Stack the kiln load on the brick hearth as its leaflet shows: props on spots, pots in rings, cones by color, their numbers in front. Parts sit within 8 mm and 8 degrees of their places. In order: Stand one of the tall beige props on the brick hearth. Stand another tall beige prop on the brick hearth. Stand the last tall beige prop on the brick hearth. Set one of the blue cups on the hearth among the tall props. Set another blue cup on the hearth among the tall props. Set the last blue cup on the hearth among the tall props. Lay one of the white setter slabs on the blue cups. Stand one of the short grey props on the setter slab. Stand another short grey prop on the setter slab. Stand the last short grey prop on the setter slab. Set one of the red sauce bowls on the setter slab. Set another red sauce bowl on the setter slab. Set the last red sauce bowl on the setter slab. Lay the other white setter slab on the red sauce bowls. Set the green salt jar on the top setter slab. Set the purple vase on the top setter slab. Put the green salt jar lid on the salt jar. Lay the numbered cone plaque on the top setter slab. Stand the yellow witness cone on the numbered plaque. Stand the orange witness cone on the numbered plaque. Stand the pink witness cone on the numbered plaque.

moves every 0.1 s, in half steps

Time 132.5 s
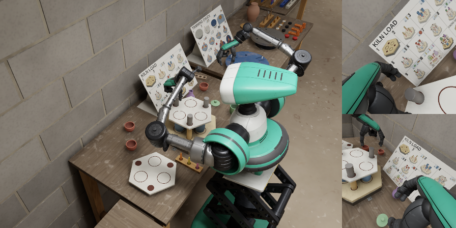C544 R575761630497594466400500509042t515518625i523575626m506575625r490540566l479539559e661735593 L500775579500600500564500423078t515499624i524406626m506406626r490460565l479461559e480756485

L408524454
L394540457
L389554469
L390564483
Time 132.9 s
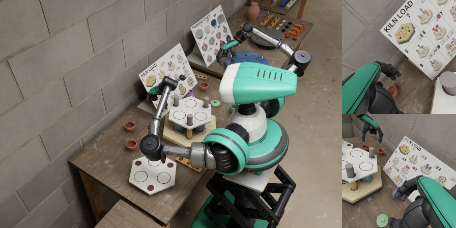C544 R575761630497594466400500509042t515518625i523575626m506575625r490540566l479539559e661736593 L477783570501600500564500423085t515503624i524403625m506403625r490460566l479461559e475762471

L391570495
L394576503
L394578507
L396578509
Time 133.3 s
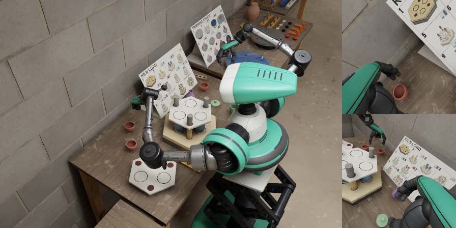C544 R575761630497594466400500509042t515518625i523575626m506575625r490540566l479539559e661736593 L454799570501600500564499423085t515503624i524403625m506403625r490460566l479461559e475768467

L402574508
L414568507
L444562505
L474554504
